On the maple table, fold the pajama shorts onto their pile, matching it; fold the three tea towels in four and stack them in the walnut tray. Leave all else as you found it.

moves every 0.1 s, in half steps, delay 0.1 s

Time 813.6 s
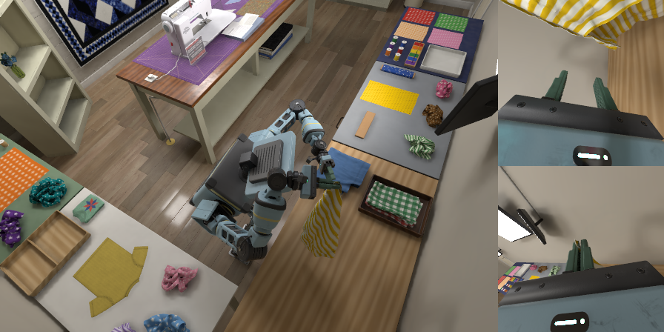C555 R564717375599511490488519403003e482770339 L583810434520503402500600503050e550807562

R502500500466494503500
R502500500466494501500
R502498500464494502500
R502500498464494504500
R502500498464494504500
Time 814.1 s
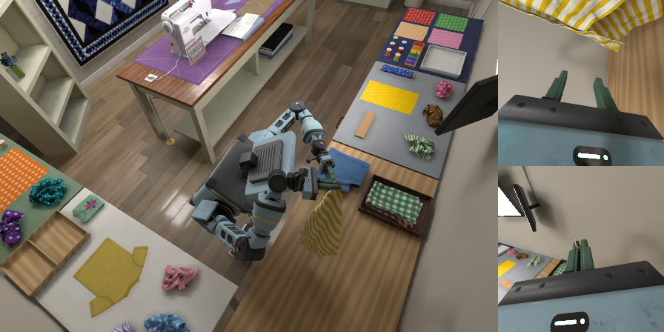C555 R565717375599511492493487401003e480770338 L583811434520504402500600503050e550807562

R504500497464494502500
R504500499464494502500
R502500500462494502500
R502500500462494502500
R502500500464494502500
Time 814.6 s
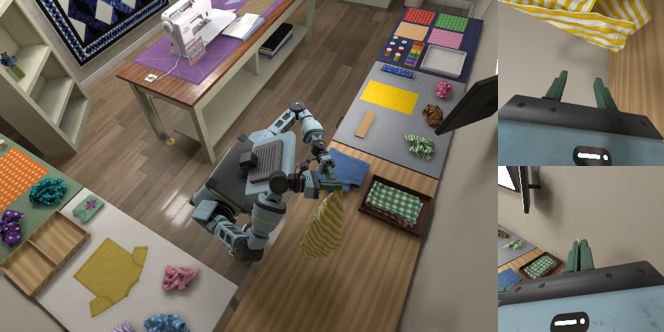C555 R565717374599511494500451413003e478769337 L583810434520503402500600503050e550807562

R502500500464494502500
R502500500464494502500
R502500498464494502500
R502500498464494502500
R502500500466494501500
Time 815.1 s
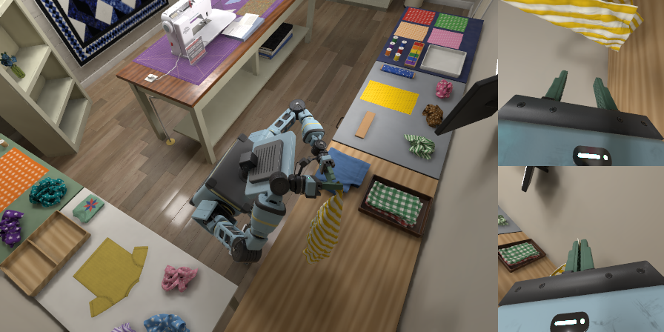C555 R566717374599511496506425434003e477768336 L583810434520503402500600503050e550807562

R502500500466494501500
R504500497467494499500
R504500497467494499500
R502500500470494501500
R500498500470494501500
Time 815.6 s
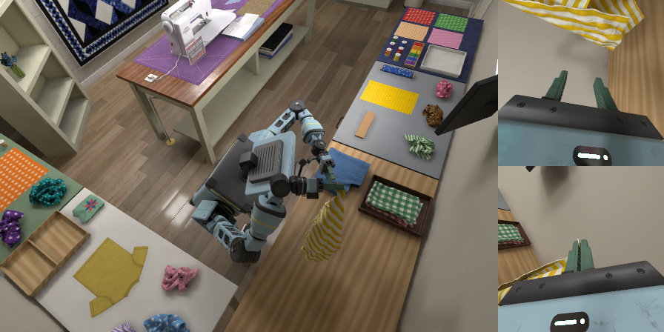C555 R567717373599510498509410458003e476768336 L583810434520503402500600503050e550807562

R502498500472496500500
R502500500474496500500
R502500500476496500500
R502500500476496500500
R500500500478496500500
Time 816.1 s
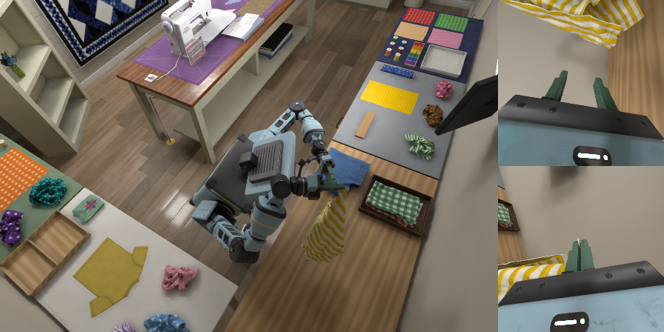C555 R567717373599511500511402483003e475768336 L583810434520503402500600503050e550807562

R500500500480496499500
R500500498482498499500
R502500498486498498500
R502500500488498500500
R502500500488498500500
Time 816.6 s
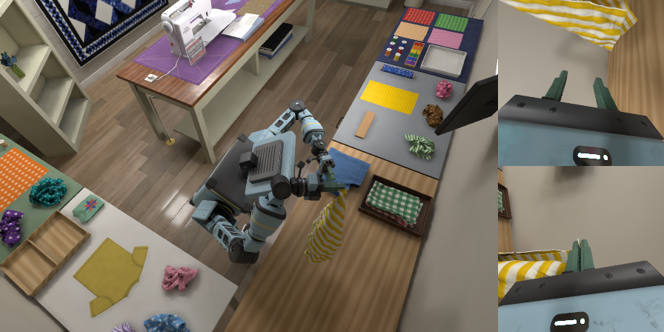C555 R567717373599510501510401502003e475768335 L583810434520503402500600503050e550807562

R500500502490498500500
R500500500
R500500500496500501500
hold
hold
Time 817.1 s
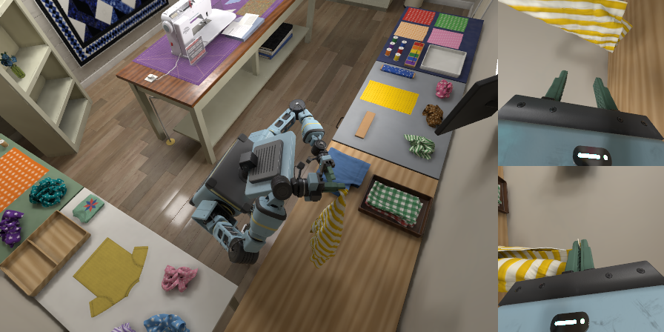C555 R567717373599511502510401509003e474768335 L583810434520504402500600503050e550807562

hold
hold
hold
hold
hold
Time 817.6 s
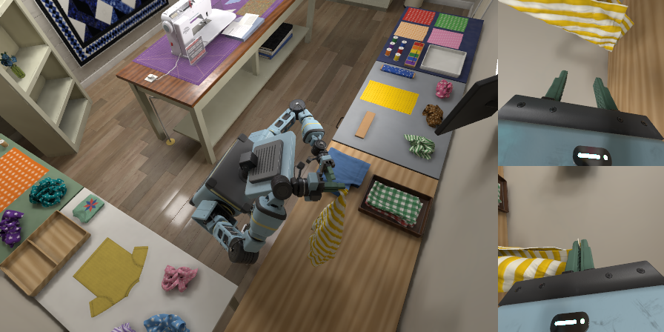C555 R568717373599511502510401509003e474768335 L583810434520503402500600503050e550807562

hold
hold
hold
hold
hold
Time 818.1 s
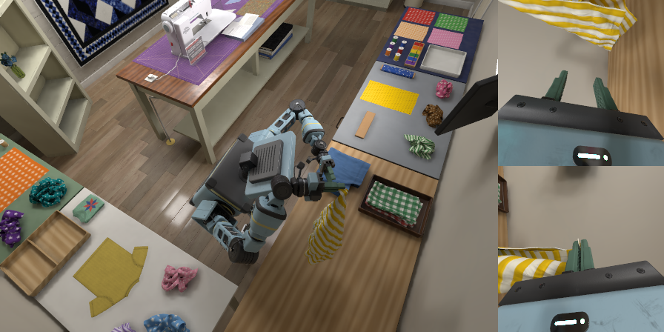C555 R568717373599511502510401509003e474768335 L583810434520503402500600503050e550807562

hold
hold
hold
hold
hold
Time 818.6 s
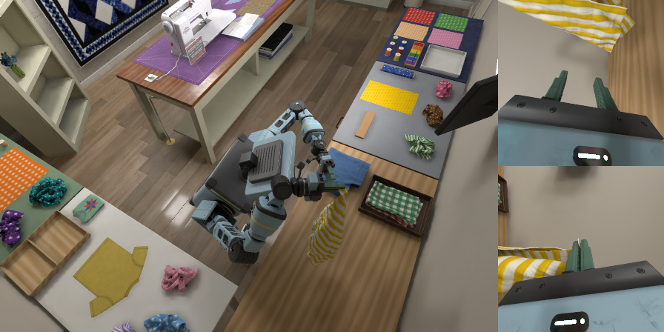C555 R568717373599511502510401509003e474768335 L583810434520503402500600503050e550807562

hold
hold
hold
hold
hold
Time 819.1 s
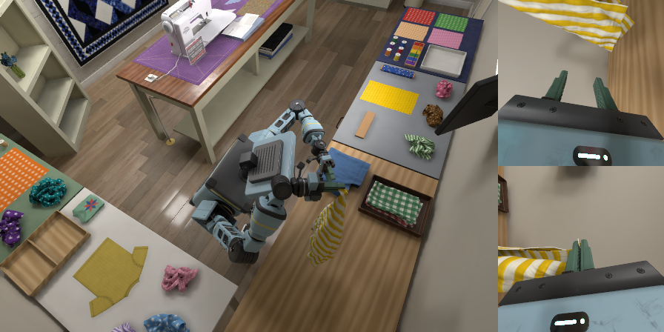C555 R568717373599511502510401509003e474768335 L583810434520503402500600503050e550807562

hold
hold
hold
hold
hold
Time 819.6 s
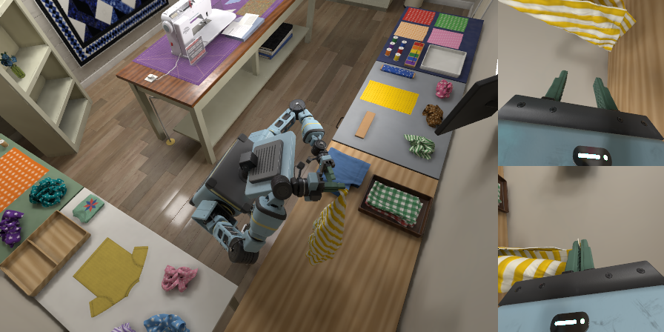C555 R568717373599511502510401509003e474768335 L583810434520503402500600503050e550807562

R500500500502500500500 L500502498500500502500
L500504498499500504500
R500500498506502501500 L497506496497500509500
R500500498508504501500 L497508494498500512500
R502498500510504500500 L496510490496500515500
R502500500512506500500 L496514488497498519500
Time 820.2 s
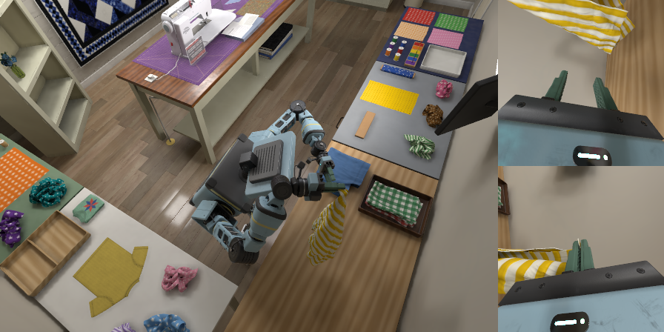C555 R568717373599511500511401503003e475767336 L583812433520503402492600502050e551809561

R502500498516508501500 L494520489496498523500
R502500498518508501500 L492518485494500525497
R502500500520508501500 L494522485494500527500
R502500500522508500500 L493522483495500529500
R502500498524510500500 L491524481493498533500
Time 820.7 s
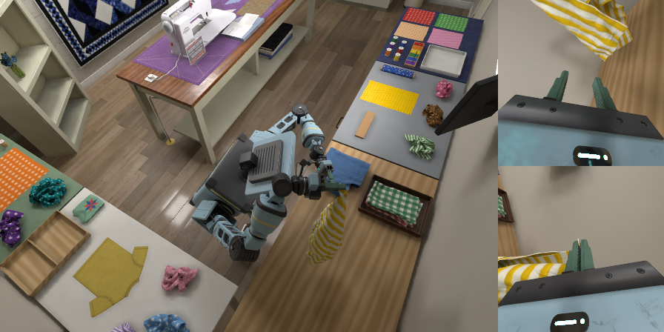C555 R568717373599512495511402486003e476766337 L581817429520503402470595497047e554816558

R501500496524512498500 L491526481493498535500e514524486
R504500497526512498500 L491528481493500535500e514518484
R504500497526512498500 L491526479493500535500e515514481
R502500498528512498500 L491530479492498538497e515510481
R502500498528512496500 L490530477492498538500e517506479
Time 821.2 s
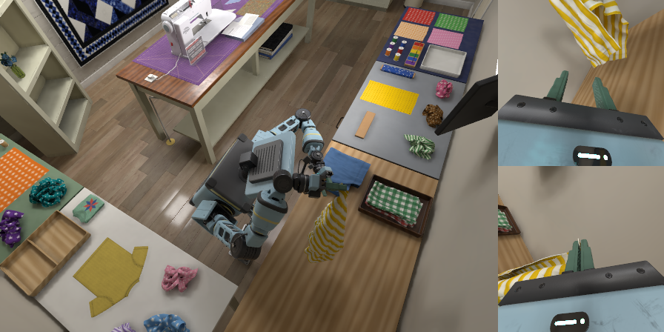C555 R569717372598513487507408462003e477765340 L579824424520504402441580491047e558821554

R502500498528512496500 L490528477492498538500e517504479
R504502497528512496500 L490530477494500539500e517504479
R502500498528512496500 L491530479494500539500e515506481
R502498498525512494500 L491528481494498537500e515506477
R502498498525510494500 L491528481493498535500e515504477
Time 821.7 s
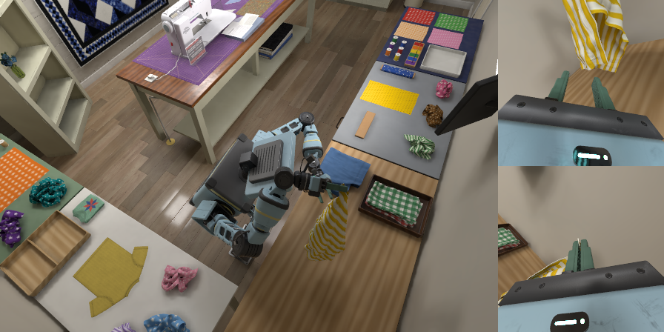C555 R569717371597513480498421439003e479765342 L576832418520504402417553485044e563823548

R502500498523510492500 L491526481493500535497e514502475
R502500498523510492500 L491524481493500535500e514502475
R502500498521510495500 L493524483493498533500e513506478
R502498500519510495500 L493524483495498529500e513506478
R502498500519508493500 L494522485496498527500e511504480
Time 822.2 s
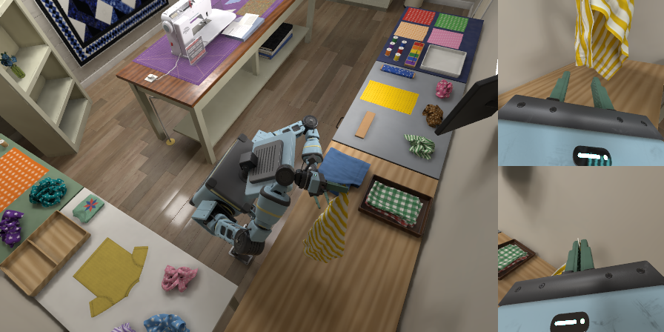C555 R570717370596512473487436424003e481764344 L574839413520503402405524482041e566824542

R502500498517508493500 L494518487496500523500e510502484
R500500498513506494500 L494516489495500521500e508502487
R500500500511504494500 L494512491497500517500
R500500500510504496500 L497510492498500512500
R500498500508504497500 L499508494500500510500e505496491
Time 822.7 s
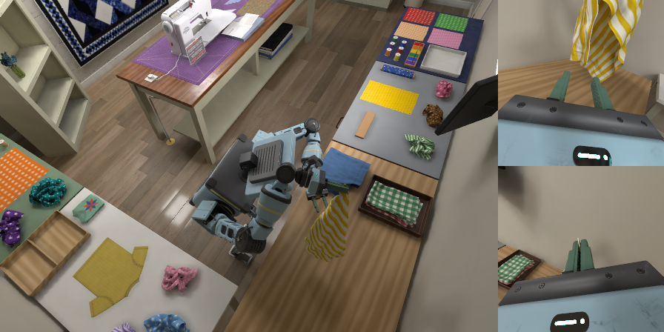C555 R570717370594510469479448417003e482765345 L572843410519503402402504481041e568825538

L499504496499500506500e505490491
R500500500502500500500 Le502496498
R502502498
hold
R500500500
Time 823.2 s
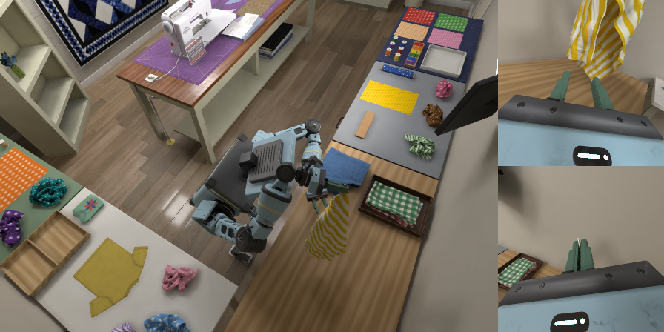C555 R570717370594511468477450416003e482765345 L572844409519503402402500481041e569824537

hold
hold
L498502500
hold
hold
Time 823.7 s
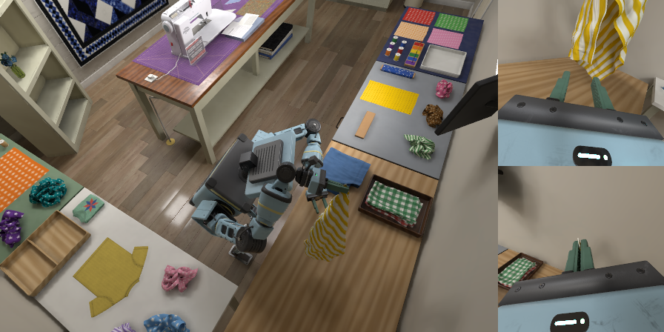C555 R570717370594511468477450416003e482765345 L572844409519503402402500481041e569824537

hold
hold
hold
hold
hold
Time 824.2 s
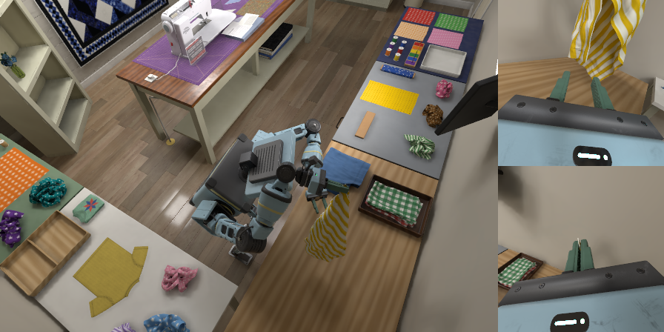C555 R570717370594511468477450416003e482765345 L572844409519503402402500481041e569824537

hold
hold
hold
hold
hold
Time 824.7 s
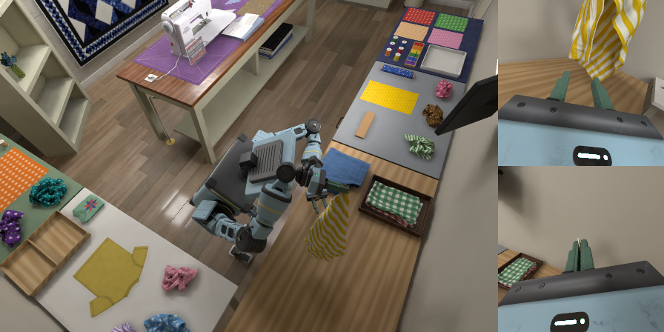C555 R570717370594511468477450416003e482765345 L572844409519503402402500481041e569824537

hold
hold
hold
hold
hold
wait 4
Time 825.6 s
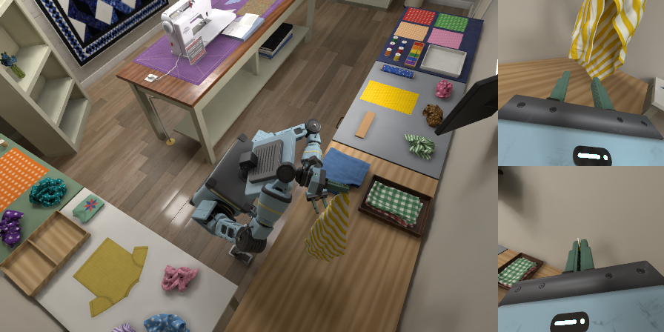C555 R570717370594511468477450416003e482765345 L572844409519503402402500481041e569824537

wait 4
L502500502502498500500
L505502505504498499500
L507504509506498497500
L510504513505498495500
L512506514507498495500
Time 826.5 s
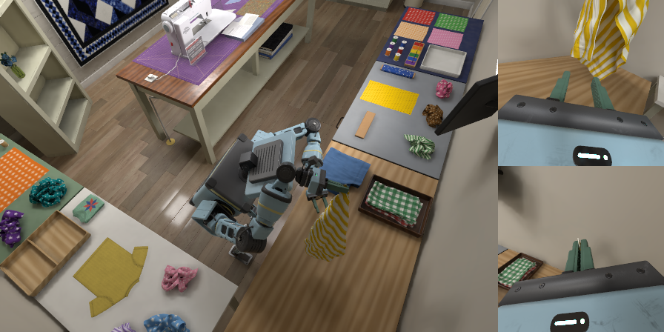C555 R570717370594511468477450416003e482765345 L573845411521506402402503479041e568822539

L515508518509496494500
L518508521511496494500
L520506525511496494500
L522506527511494494500
L523508533511494494500e488466516
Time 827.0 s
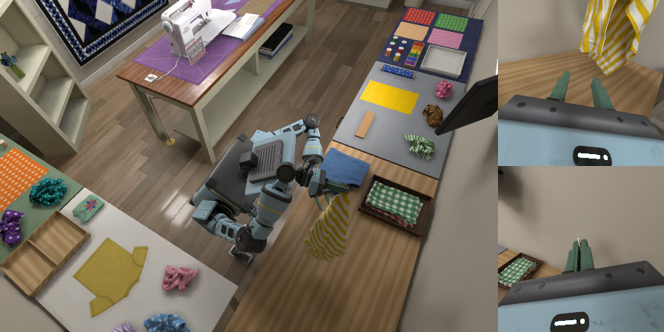C555 R570717370594511468477450416003e482765345 L578847416524514404403509477041e566818542

L524508535513494494500e485468523
L526506538513492494500e482474527
L527504542513492494500
L527504544514492496500
L526504547512492496500
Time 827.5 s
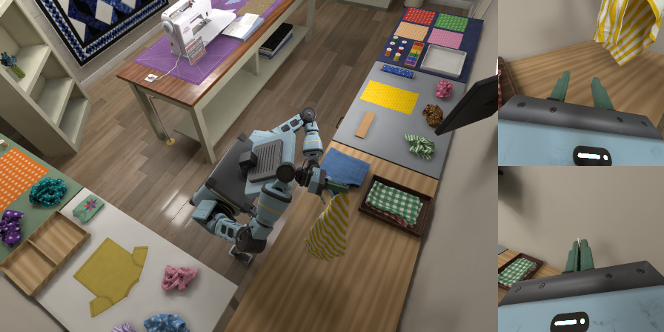C555 R570717370594511468477450416003e482764345 L585848426532523408406518472041e562811549

L526502549510490496500
L524502549510490498500
L520500547508492499500
L515500544506492501500
L513500543504492501500
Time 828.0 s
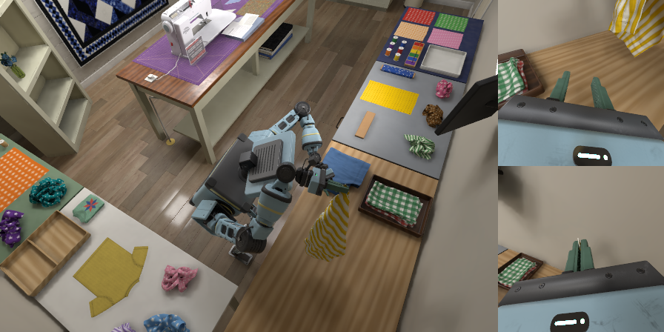C555 R570717370594511468477450416003e482764345 L591849441540531414409522465041e553806559

L508498539502494502500
L506500536501494504500
L501498530499496504500
L498498523497498505500
L495498517495498505500
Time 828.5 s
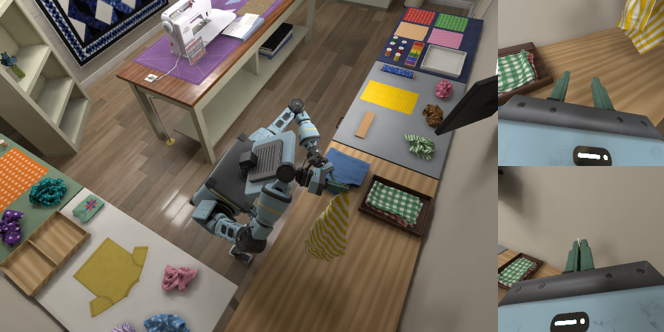C555 R570717370594511468477450416003e482764345 L592849450543532415410519461041e545809566

L490498512493500505500e477532518
L487494506491502506500e480540517
L484494499490504504500e488536512
L483492493490506504500e489532508
L480492489488506504500e493530505
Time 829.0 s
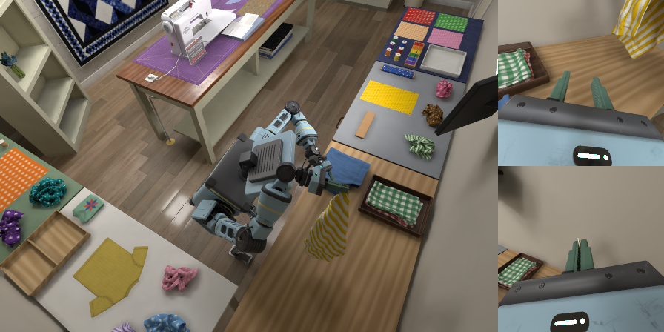C555 R570717370594511468477450416003e482765345 L588848450539527412408512463041e540818570

Re500500502 L479488485488506504500e496530503
L477488481488508504500e500530498
L472484474486512504500e502536498
L469484469485514504500
L474484474488512502500
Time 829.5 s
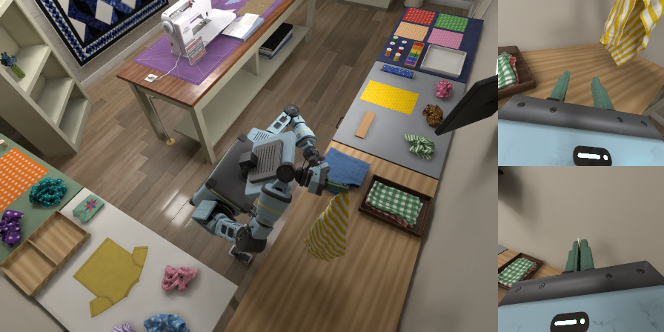C555 R570717370594510468477450416003e482764345 L582844445531518407405505469041e540826569

L476486477490510502500
L476484477490510502500
L476486477490508502500
L478486479492508501500
L481488481492508499500
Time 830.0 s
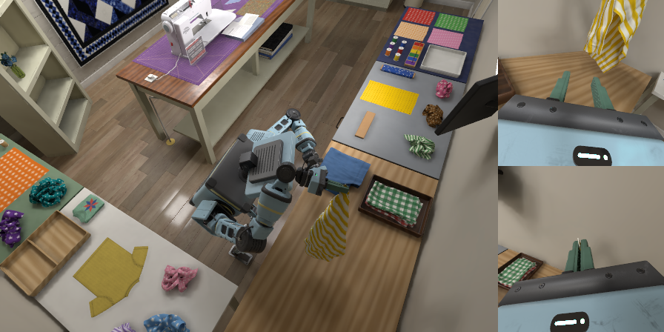C555 R570717370594511468477450416003e482765345 L576841440524510403403501476041e542831567

L483486482492508499500
L484490486494506501500
L486490488496506501500
L488494490
L493494493498504498500
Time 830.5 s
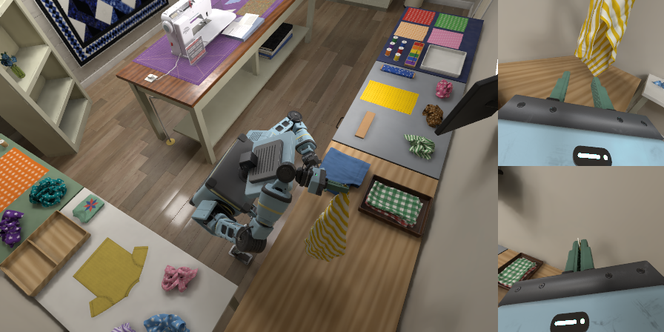C555 R570717370594511468477450416003e482765345 L572838435517505402402500483041e545834565

L495498497
L498498498
hold
hold
hold
R502500500 L501500496
